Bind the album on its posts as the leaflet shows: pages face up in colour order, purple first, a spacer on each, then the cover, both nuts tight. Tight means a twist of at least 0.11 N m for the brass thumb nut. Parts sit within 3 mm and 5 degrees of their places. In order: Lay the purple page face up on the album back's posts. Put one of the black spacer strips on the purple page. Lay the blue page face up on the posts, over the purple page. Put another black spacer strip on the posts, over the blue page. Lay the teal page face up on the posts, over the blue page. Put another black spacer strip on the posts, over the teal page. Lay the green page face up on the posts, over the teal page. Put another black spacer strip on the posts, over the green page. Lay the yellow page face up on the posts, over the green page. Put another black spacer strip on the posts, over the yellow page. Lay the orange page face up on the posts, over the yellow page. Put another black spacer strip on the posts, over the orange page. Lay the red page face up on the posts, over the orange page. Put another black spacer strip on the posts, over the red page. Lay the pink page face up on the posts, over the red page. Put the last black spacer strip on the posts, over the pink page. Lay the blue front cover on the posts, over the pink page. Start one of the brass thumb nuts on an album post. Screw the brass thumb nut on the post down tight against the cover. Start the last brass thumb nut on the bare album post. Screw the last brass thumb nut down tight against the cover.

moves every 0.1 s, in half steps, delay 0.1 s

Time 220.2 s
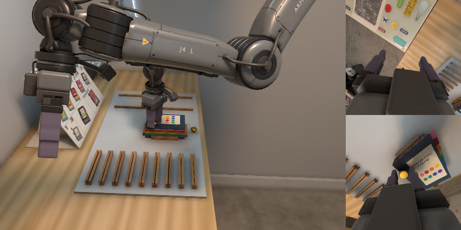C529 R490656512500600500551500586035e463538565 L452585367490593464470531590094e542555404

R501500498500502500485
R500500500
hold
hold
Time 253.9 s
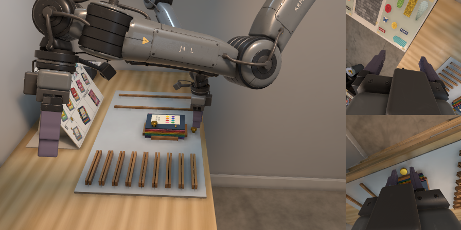C529 R530661522500600500479500402035e489555583 L452584367490593464470531590094e542555404

R488534505
R491534501
R498526501
R499514502
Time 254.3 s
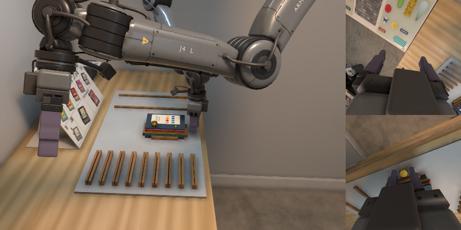C529 R528667523500600500479500402035e489556580 L452584367490593464470531590094e542555404

R500506500
hold
hold
R500498500498502501485
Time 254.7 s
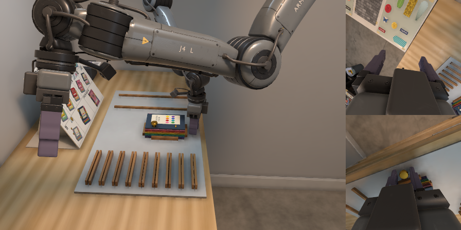C529 R528668523500600500479500402035e489556580 L452584367490593464470531590094e542555404

hold
R499500502500500500500
hold
hold
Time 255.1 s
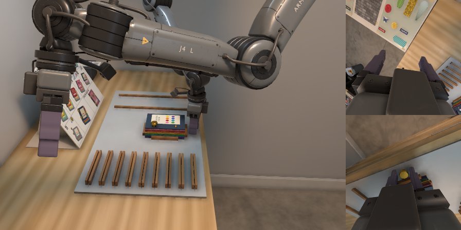C529 R528668523500600500478500402035e489556580 L452584367490593464470531590094e542555404

hold
hold
hold
R500500500500500500493
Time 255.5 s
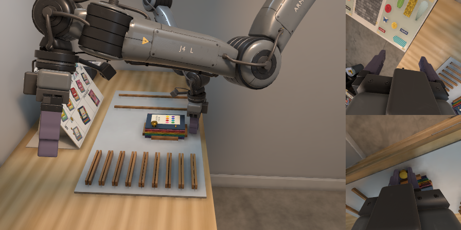C529 R528668523500600500478500402024e489556580 L452584367490593464470531590094e542555404

R500490500500498500500
R500472500500496500500
R498448499500480500500
R498430499500458500500
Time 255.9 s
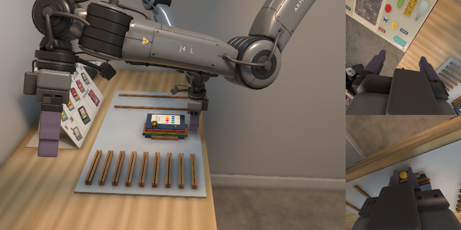C529 R528662523500600499485499401023e487554582 L452584367490593464470531590094e542555404

R495432496500434500500
R491446495502412501500
R484466491502400501500
R481482488500398500500
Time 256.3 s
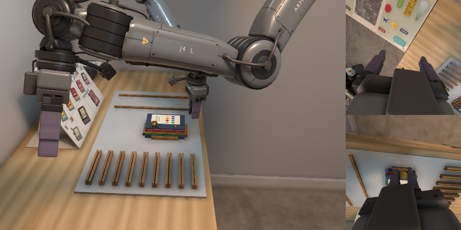C529 R526650522500600500545500411023e478549578 L452584367490593464470531590094e542555404

R477492487500398500500e449478440
R474498488502398501500e451476435
R473500485502398501500
R473500485501398498500e465474450
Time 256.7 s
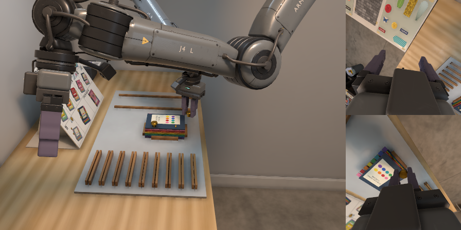C529 R521649519500600500595500469023e467543565 L452584367490593464470531590094e542555404

R471500485501398498500e475480465
R469500484500396500500e484484478
R470500482500398500500e490488486
R470502482500400500500e491490489
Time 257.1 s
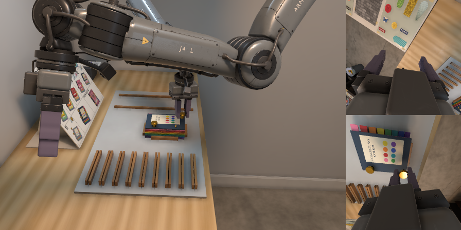C529 R514649515500600500589500545023e463540559 L452584367489593464470531590094e542555404

R473506485500412500500e491492487
R480510490500430500500e490490478
R488510492500456500500
R494506494500480500500
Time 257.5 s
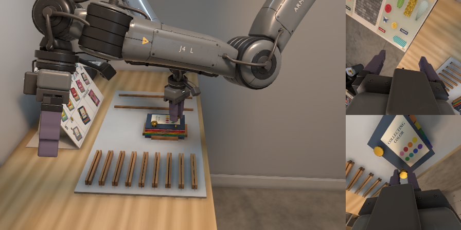C529 R510651512500600500554500584023e461538555 L452584367490593464470531590094e542555404

R498504499500494500500
hold
hold
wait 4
R502504501
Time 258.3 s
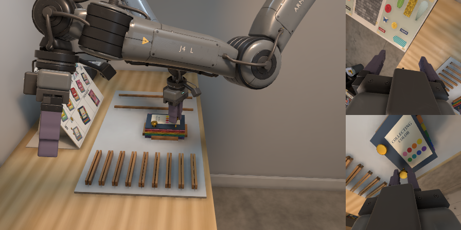C529 R509651512500600500552500586023e461538554 L452584367490593464470531590094e542555404

R504510499
R505514497
R503516497
R501514498
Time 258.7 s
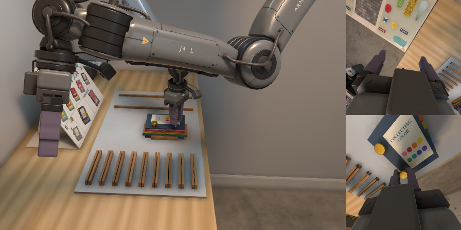C529 R510654512500600500552500586023e462539553 L452584367490593464470531590094e542555404

R500512500
R499510502
R500506500
R500504500
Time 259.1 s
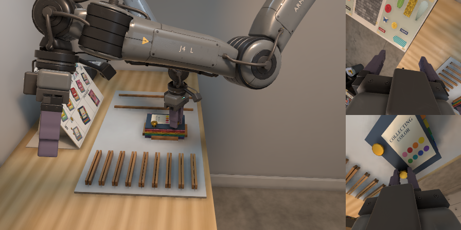C529 R510656512500600500552500586023e463540553 L452584368489593464470531590094e542555404

hold
hold
R500504500500548500500
R500504500500596500500
R500504500500614500500
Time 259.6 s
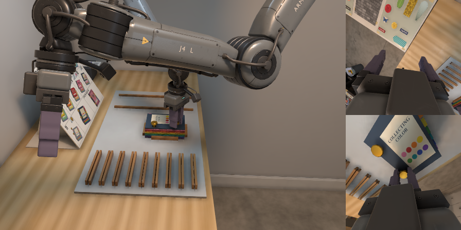C529 R510656512500600500563500577023e464541555 L452584367490593464470531590094e542555404

R500504500501618498500
R500504500501618498500
R500504500500618500500
R501504498500618500500
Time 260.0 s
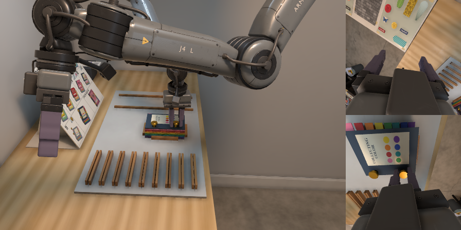C529 R510656512500600500600500502023e471547567 L452584367489593464470531590094e542555404

R501504498500618500500
R501504498500616500500
R501504498500616500500
R501504498498618499500
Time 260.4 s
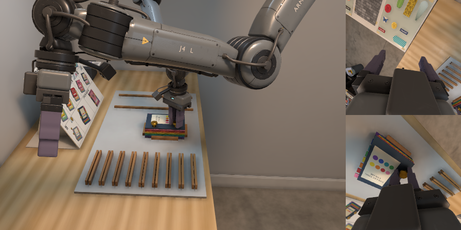C529 R510656512500600500565500424023e481552576 L452584368489593465470531590094e542555404

R501504498498618499500
R501504498500618500500
R501504498500618500500
R500504500500618500500
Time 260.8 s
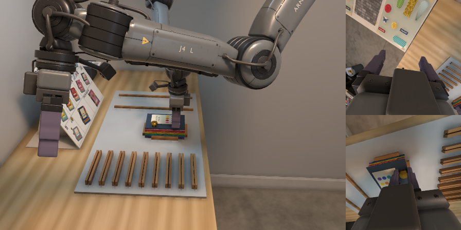C529 R510656512500600500483500402023e492556584 L452584368489593465470531590094e542555404

R500504500498618499500
R500504500500618500500
R498502499500618500500
R498502499500616500500
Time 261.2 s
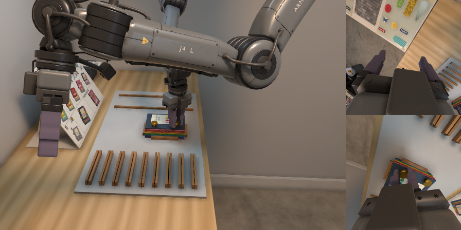C529 R510656512500600500408500461023e511561589 L452584367490593465470531590094e542555404

R498502499500616500500
R498502499500618500500
R498502499500618500500
R498502499500618500500
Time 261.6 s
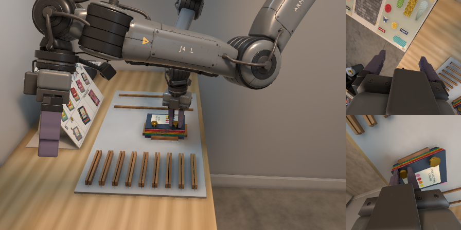C529 R510656512500600500407500536023e524563590 L452584368490593465470531590094e542555404

R498502499500618500500
R500502500500618500500
R500502500498618499500
R500502500500618500500e565500474
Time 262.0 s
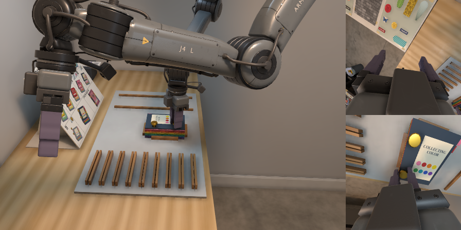C529 R510656512500600500479500598023e546564586 L452584367490593464470531590094e542555404

R500502500500616500500
R500502500498618499500
R500502500500618500500
R500502500500618500500e558498449
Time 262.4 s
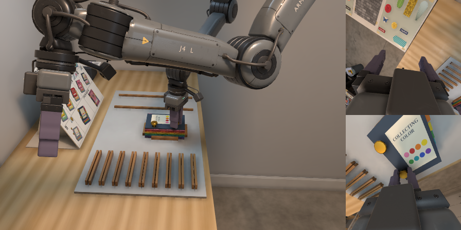C529 R510656512500600500553500585023e556564580 L452584367490593464470531590094e542555404

R500502500498618499500
R500502500500616500500
R500502500500618500500e553492422
R500502500500618500500
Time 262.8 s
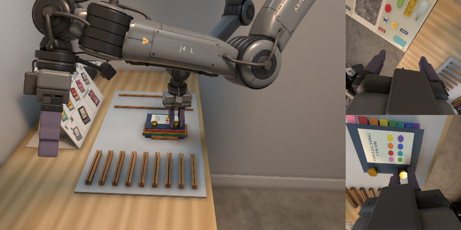C529 R510656512500600500600500502023e571563563 L452584367490593464470531590094e542555404

R500502500500616500500e536490431
R500502500500616500500e516494467
R500502500500610500500e505498491
R500502500500568500500e500500500
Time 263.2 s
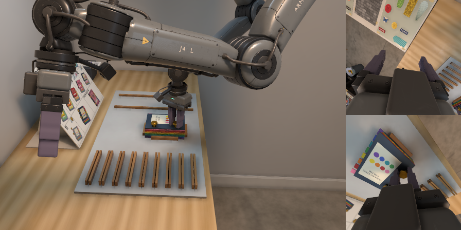C529 R510656512500600500573500432023e576561554 L452584367490593464470531590094e542555404

R500502500500524500500
hold
R500502500500502500500
R500500500500500500500
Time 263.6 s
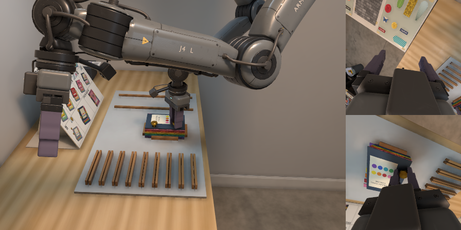C529 R510656512500600500549500413023e576561554 L452584367490593464470531590094e542555404

hold
hold
hold
R500500500500500500511
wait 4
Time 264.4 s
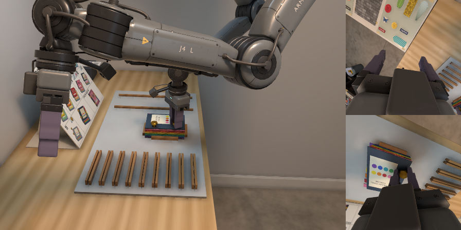C529 R510656512500600500549500413033e576561554 L452584367490593464470531590094e542555404

hold
R500500500500496500500
R500502500500462500500
R498502499500416500500e465512567
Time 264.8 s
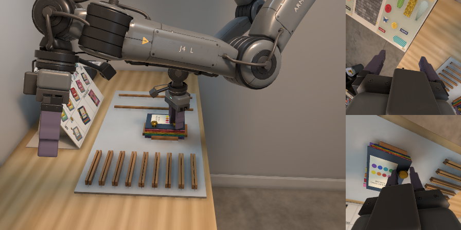C529 R510656512500600500559500419034e574562556 L452584367490593464470531590094e542555404

R498502501500390500500
R499500502500384500500e446508580
R501500498498384499500
R500500500498384499500
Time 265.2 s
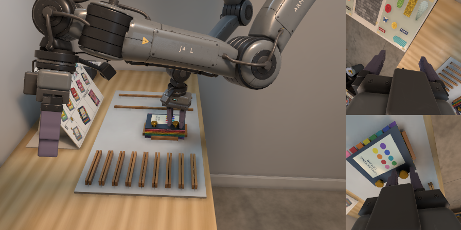C529 R510657512500600500600500492034e563564574 L452584367490593464470531590094e542555404

R501500498498384499500e442502551
R501500498500386500500
R500498500500386500500
R501498498499386498500
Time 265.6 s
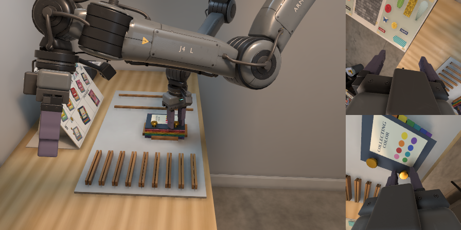C529 R510656512499600500569500572034e549564585 L452584367490593464470531590094e542555404

R501500498501386498500e439500523
R499500498500384500500
R498500499498384499500
R502502501499386498500e426496511
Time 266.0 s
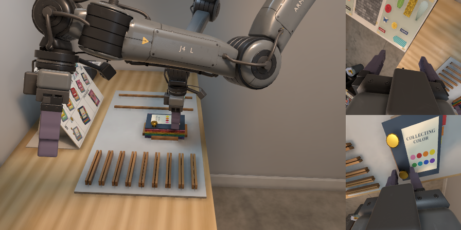C529 R510656512499600500499500600034e538564589 L452584367490593464470531590094e542555404

R502502501501386498500
R498500499500386500500
R501500498500386500500
R500500500501386498500
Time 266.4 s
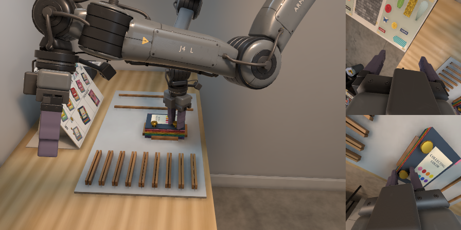C529 R510656512499600500416499554034e516562590 L452584367490593464470531590094e542555404

R498500499501386498500
R501500498500386500500
R500500500500386500500e425482479
R500500500500386500500
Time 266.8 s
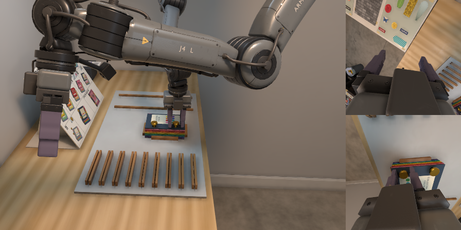C529 R510656512500600500405499470034e500559587 L452584367490593464470531590094e542555404

R498500499500386500500
R502500499501386498500
R502500501500384500500
R500500500500384500500
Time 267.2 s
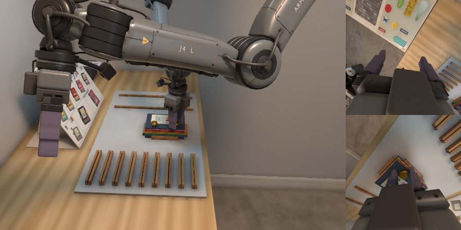C529 R510656512500600499463499407034e487555581 L452584367490593464470531590094e542555404

R500500500500386500500
R501500498500386500500
R500500500500384500500
R500500500500384500500e451476454
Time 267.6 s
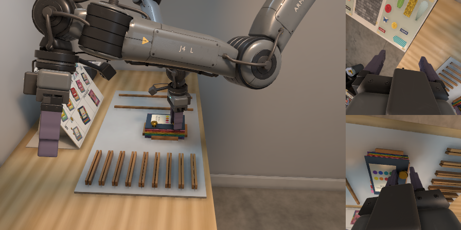C529 R510656512500600500548500412034e477550573 L452584367490593464470531590094e542555404

R500500500500386500500
R500500500500386500500
R502500501500384500500
R500500500500386500500
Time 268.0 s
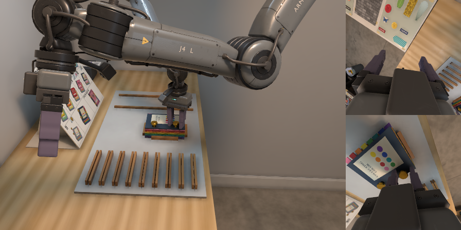C529 R510657512500600500596500471034e470546565 L452584367490593464470531590094e542555404

R498498499502386501500e473478450
R500498500502384501500e489488476
R502500501501384498500e497496491
R501502502501388498500e493492483
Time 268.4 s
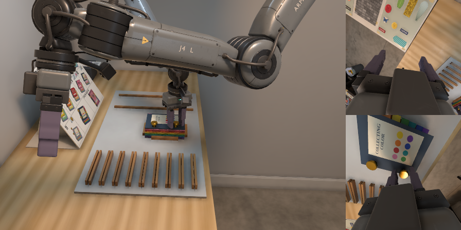C529 R510656512500600500584500555034e464542556 L452584367490593464470531590094e542555404

R498500499500424500500
R499498498500472500500
R500500500500494500500
hold
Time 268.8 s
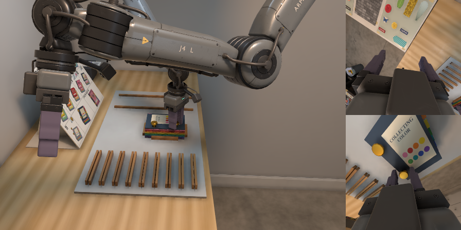C529 R510656512500600500551500586034e463540553 L452584367490593464470531590094e542555404

hold
R500500500500502500485
hold
hold
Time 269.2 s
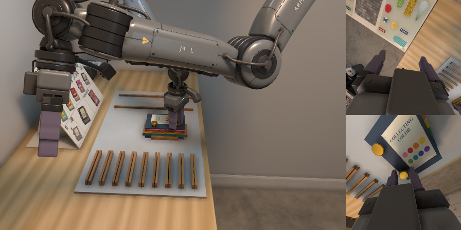C529 R510656512500600500551500586034e463540553 L452584367490593464470531590094e542555404

hold
hold
R500500500500500500492
R500500500500502500500
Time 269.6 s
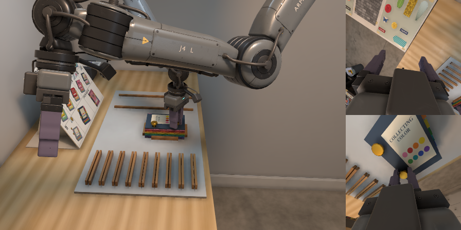C529 R510656512500600500551500586024e463540553 L452584367490593464470531590094e542555404

R500500500500540500500
R500500500500586500504
R500500500500610500500
R500500500500616500500
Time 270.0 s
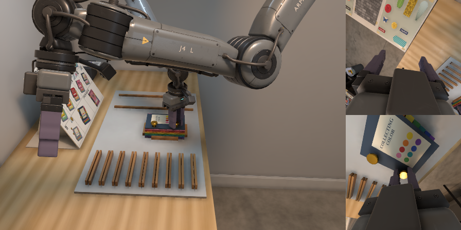C529 R510656512500600500582500557023e465543558 L452584367489593464470531590094e542555404

R500500500500616500500
R500500500500614500500
R500500500500614500500
R501500498500616500500
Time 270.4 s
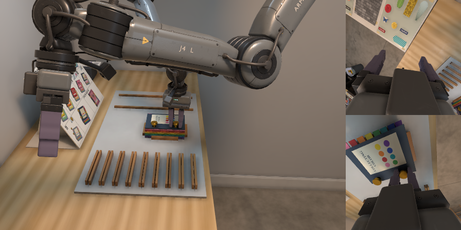C529 R510656512500600500596500473024e473548570 L452584367490593464470531590094e542555404

R501500498500616500500
R500500500500616500500
R500500500500614500500
R500500500500614500500
